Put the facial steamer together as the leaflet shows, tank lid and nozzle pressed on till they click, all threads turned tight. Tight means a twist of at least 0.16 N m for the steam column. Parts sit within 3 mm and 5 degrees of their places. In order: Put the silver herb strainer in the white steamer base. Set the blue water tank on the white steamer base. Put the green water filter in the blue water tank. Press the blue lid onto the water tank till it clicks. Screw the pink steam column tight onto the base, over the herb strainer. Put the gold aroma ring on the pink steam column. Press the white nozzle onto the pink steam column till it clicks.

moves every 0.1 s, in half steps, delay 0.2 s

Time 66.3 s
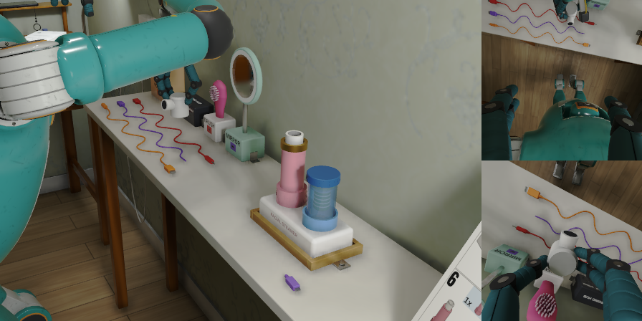C524 R468610574500600501416500554035t500473645i512526646m488526647e491556502 L418552549500600500562500421126t500575645i512426647m488426647e378516608

R554456418499504502500
R554458418497504501500
R554460418498504499500
R554462418500504500500
R557464417499504502500
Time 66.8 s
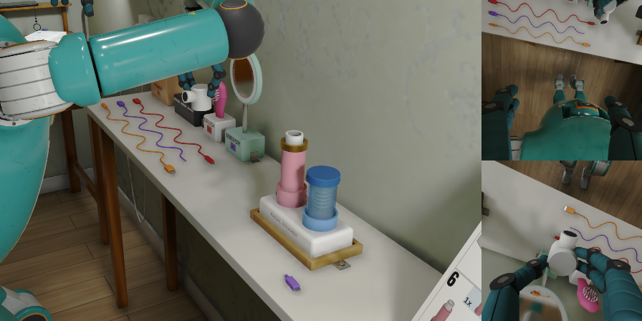C524 R483598551501600501418500557035t500473645i512526646m488526647e502550479 L418552549500600500562500421126t500575645i512426647m488426647e378516608

R557464417497504501500
R555464416498504499500
R556466414500504500500e504482411
R557470413500504500500e498482412
R558472415498504499500
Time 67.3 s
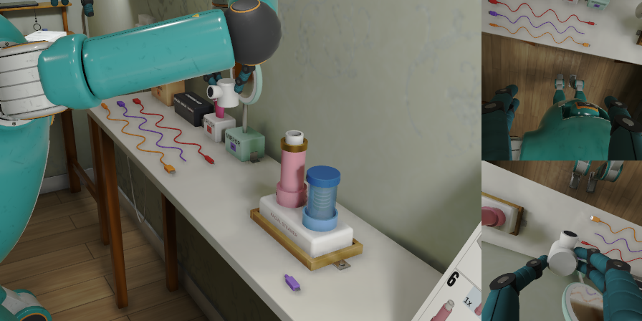C524 R499588528500600501420500560035t500473645i512526646m488526647e506546455 L417552549500600500562500421126t500575645i512426647m488426647e377516608

R558474415498504499500
R559476414500504500500
R558480411500504500500
R558484411498504499500
R556494414498504499500
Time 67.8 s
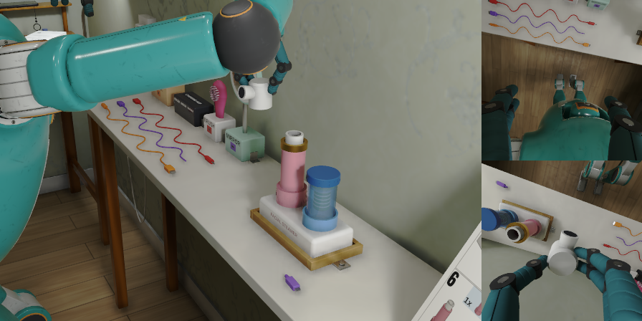C524 R515581505501600501422500563035t500473645i512526646m488526647e503544433 L418552549500600500562500421126t500575645i512426647m488426647e377515608

R551508423
R536520447500502500500
R520526472500502500500
R508518490
hold
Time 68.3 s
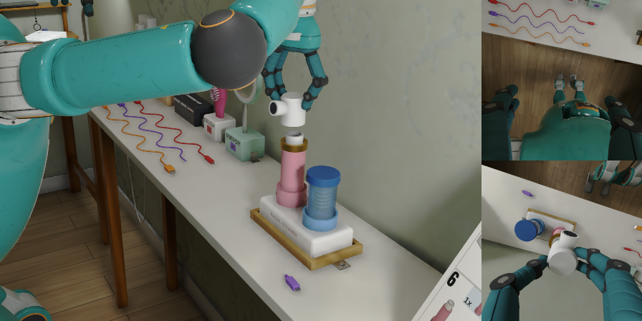C524 R526584488501600501424500565035t500473645i512526646m488526647e499544420 L418552549500600500562500421126t500575645i512426647m488426647e377515608

R500500500
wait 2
R500506500500502500500
R501514498499504502500
R501516498499504502500
R500514500
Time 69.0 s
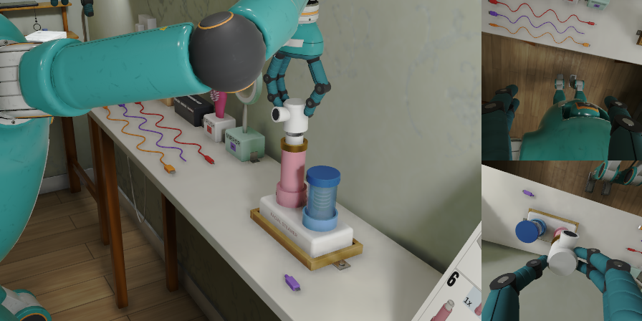C524 R526586488501600501425500566035t500473645i512526646m488526647e499545420 L417552549500600500562500421126t500575645i512426647m488426647e377515608

R500514500
R500516500
R500520500
R501526498
R501530498
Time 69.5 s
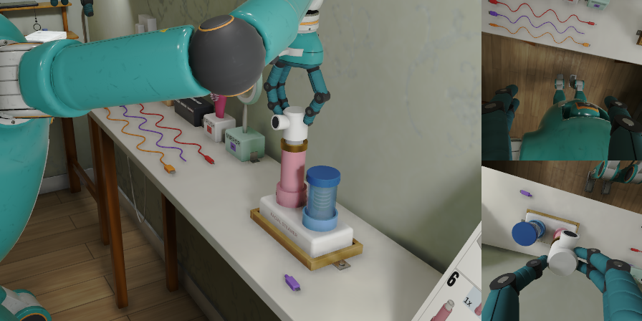C524 R526589488500600501426500567035t500473645i512526646m488526647e498546419 L417552549500600500562500421126t500575645i512426647m488426647e377515608

R501534498
R501528498
R501526498
hold
hold
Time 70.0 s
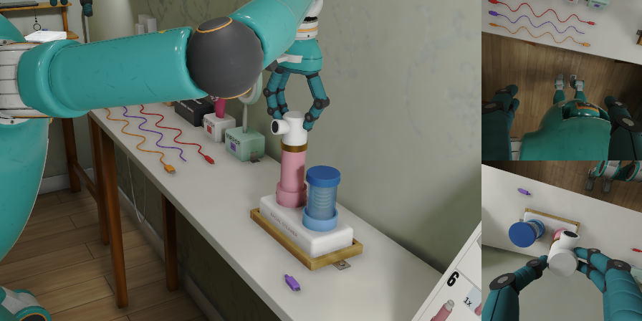C524 R526591488501600502426500567035t500474645i512526646m488526646e498546418 L417552549500600500562500421126t500575645i512426647m488426647e377515608

R501514498t500517495i500487497m500486497
R501502498t500499500i500499500m500499500
R500500500t500499500i500501500m500501500
Rt500498500i500502500m500502500
Rt500497500i500503500m500503500
R501496498t500492500i500508500m500508500
R500478500t500483500i500517500m500518499
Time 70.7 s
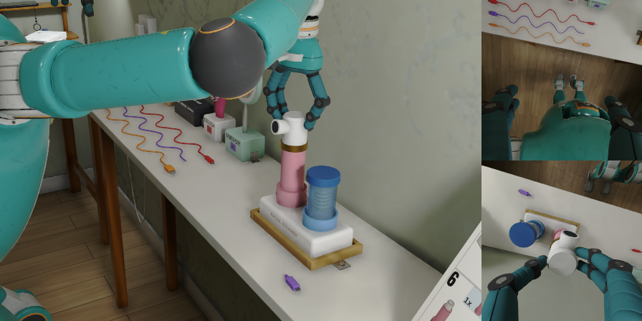C524 R526591488500600501426500567041t500471645i512528646m488529647e498546419 L417552549500600500562500421126t500575645i512426647m488426647e377515608

R497456501t500480500i500520500m500521499
R484436500499500502500m500515500e499478511
R467426502t500492500
R443436503
R427458503
